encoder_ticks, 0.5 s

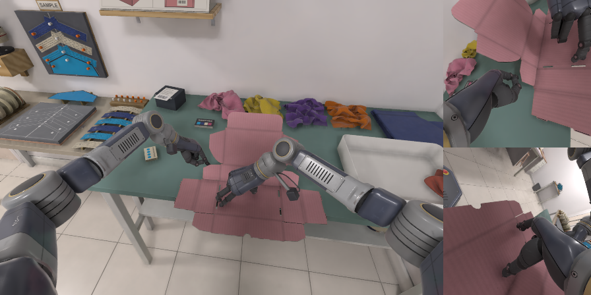R joints 17 68 -85 56 108 -64 -96, 542 19 823, 23 16 -96, -48 88 3, 96, tips 15 -12 123, 24 105 124, 7 107 125, -10 40 66, -21 39 60. L joints 33 70 -77 48 93 -62 -44, 636 193 838, -10 -1 -100, -63 78 5, 0, tips 33 -78 95, 28 -106 124, 5 -40 64, -10 -38 58, -22 -38 55. Torso joints 551. Base. Head 8 42. Camera 118 13 1419, 73 10 -67, 14 -99 0
2244,2822,1086,2690,3274,1320,955,96,15,-12,123,24,105,124,7,107,125,-10,40,66,-21,39,60,2423,2846,1171,2590,3110,1339,1550,0,33,-78,95,28,-106,124,5,-40,64,-10,-38,58,-22,-38,55,551,0,0,2048,2139,2525

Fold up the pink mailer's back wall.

2239,2797,1088,2664,3267,1325,924,96,16,-12,123,24,105,125,7,107,125,-11,40,66,-21,39,59,2388,2728,1351,2444,3297,1285,1152,0,33,-78,94,29,-110,121,5,-40,64,-10,-38,58,-22,-38,55,551,0,0,2048,2139,2525
